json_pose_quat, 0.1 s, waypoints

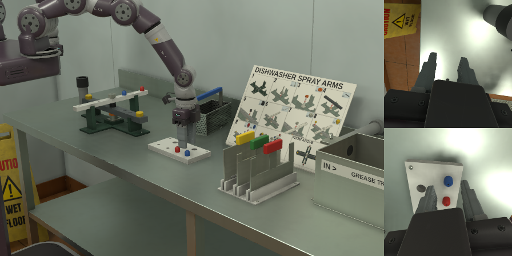R 352 -571 846, 0 0 -100, -96 -26 0, 42. L 386 326 939, 0 0 -100, 0 -100 0, 38. Base. Camera -827 -1891 1494, 64 70 -32, 73 -68 -2
{"right": {"position": [0.352, -0.571, 0.846], "rotation": [0.002, -0.794, 0.607, 0.000], "gripper": 0.042}, "left": {"position": [0.386, 0.326, 0.939], "rotation": [0.000, 1.000, 0.002, 0.002], "gripper": 0.038}, "base": [0.000, 0.000, 0.000]}

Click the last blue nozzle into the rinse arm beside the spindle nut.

{"right": {"position": [0.351, -0.571, 0.818], "rotation": [0.003, -0.794, 0.607, 0.000]}, "left": {"rotation": [0.001, 1.000, -0.003, -0.001]}, "base": [0.000, 0.001, 0.000]}
